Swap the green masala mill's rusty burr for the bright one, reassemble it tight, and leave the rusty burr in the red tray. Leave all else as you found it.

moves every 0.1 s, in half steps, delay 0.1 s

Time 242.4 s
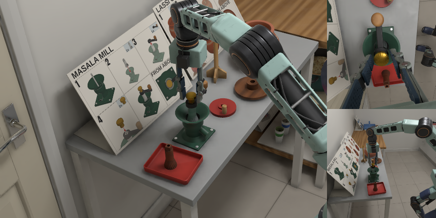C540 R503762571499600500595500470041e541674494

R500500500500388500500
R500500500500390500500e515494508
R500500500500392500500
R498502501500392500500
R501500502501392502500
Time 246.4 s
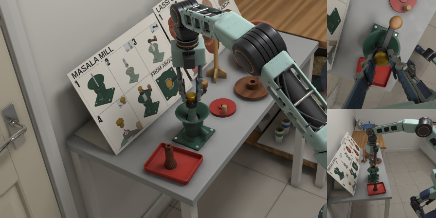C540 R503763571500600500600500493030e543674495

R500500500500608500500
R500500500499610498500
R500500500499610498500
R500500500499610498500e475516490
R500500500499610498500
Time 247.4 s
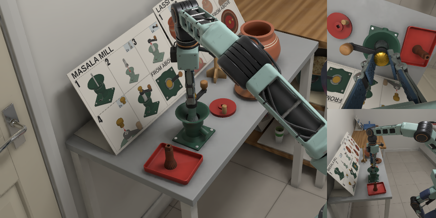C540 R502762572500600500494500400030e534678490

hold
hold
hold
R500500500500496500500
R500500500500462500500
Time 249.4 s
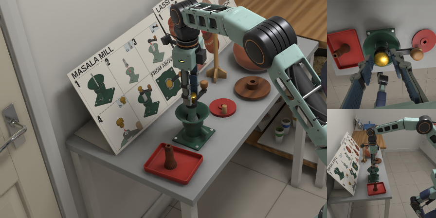C540 R503763571499600499532501595041e549672499

R500500500500390500500e512496508
R501500502500390500500
R500500500500392500500
R500500500501390502500
R500500500501390502500
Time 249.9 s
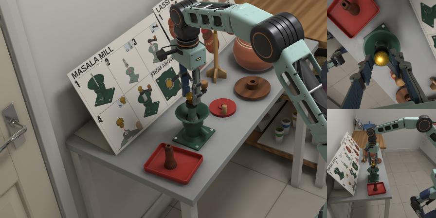C540 R503763571499600499435501576041e553671502

R500500500502394499500
R500500500502426499500
R500500500500470500500
hold
R500500500500500500480
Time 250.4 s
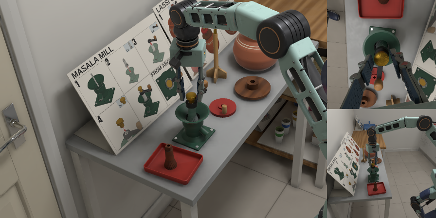C540 R503763571500600499403500522041e557671505

R500500500
hold
hold
hold
hold
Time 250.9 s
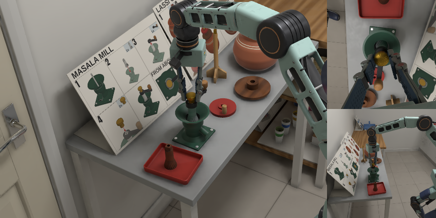C540 R503763571500600499402500522030e557671505

R500500500500504500500
R500500500500536500500
R500500500500578500500
R500500500498600501500
R500500500498604501500
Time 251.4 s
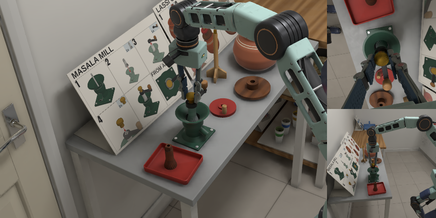C540 R503763571500600499418500557030e556671504

R500500500500606500500
R500500500500604500500
R500500500500608500500
R500500500500606500500e476504484
R500500500499606498500
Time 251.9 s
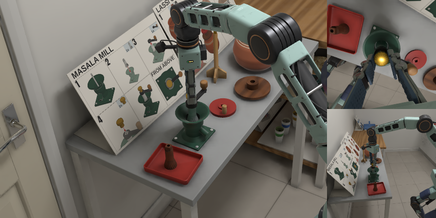C540 R503763571499600500503500600030e552671500

R500500500499606498500
R500500500500604500500
R500500500500604500500
R500500500500588500500
R500500500498568501500
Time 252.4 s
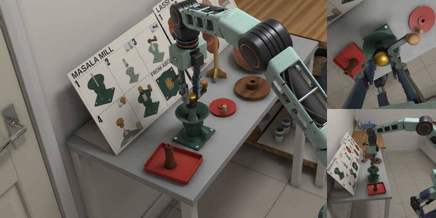C540 R503762571500600500584500554030e546672497

R500500500498556501500
R500500500498554501500
R500500500500556500500
R500500500500554500500
R500500500500538500500
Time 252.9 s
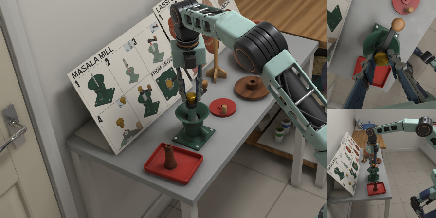C540 R503762572500600500600500505030e543673495

hold
hold
R500500500500504500520
hold
hold
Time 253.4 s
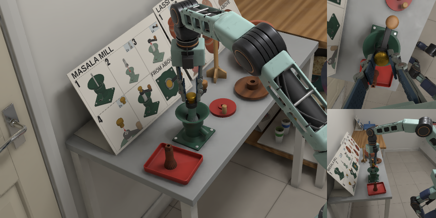C540 R503762572500600500600500493034e543674495

hold
R500498500
R500482500
R500458500500500500504
R503430497504490502500
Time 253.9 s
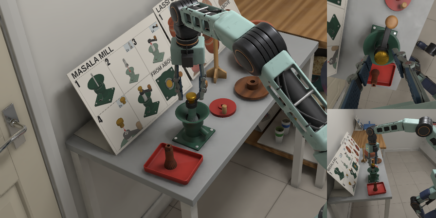C540 R503760572500600500600500493051e543673495

R506414492510478502514
R510420487517462504500e531450450
R513438481521446506514e543440440
R514452480524438506500
R516458481525440505510
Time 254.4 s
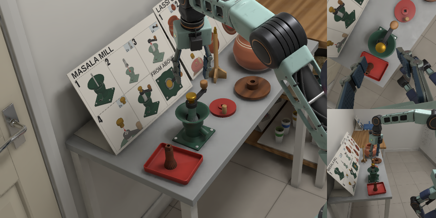C540 R505740568493599512596503526074e551662485

R513466481522446505500
R508474485517458504500
R505486493510476502500
hold
R500500500
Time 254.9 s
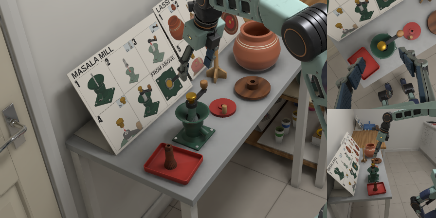C540 R507734565483596524580500560080e564652474

hold
hold
hold
hold
hold
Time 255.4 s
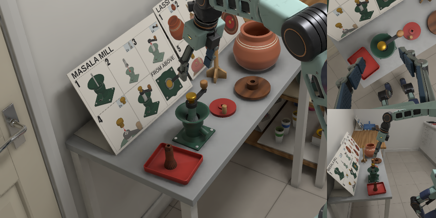C540 R507734565483596523580500560080e565652474

hold
hold
hold
hold
hold
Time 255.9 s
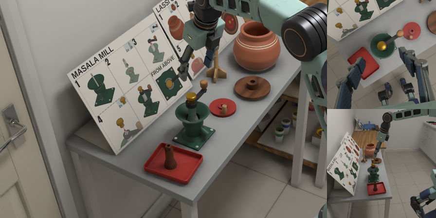C540 R507734565483596523580500560080e565652474

done
